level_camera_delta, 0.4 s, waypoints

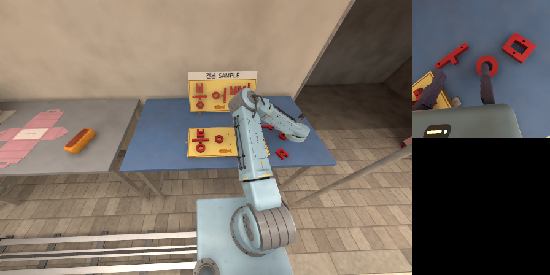R 498 630 560, 32 66 68, 90 0 -43, 66. Camera 1516, 0 78 62, 100 0 0

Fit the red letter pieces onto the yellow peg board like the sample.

R536522498499513500500
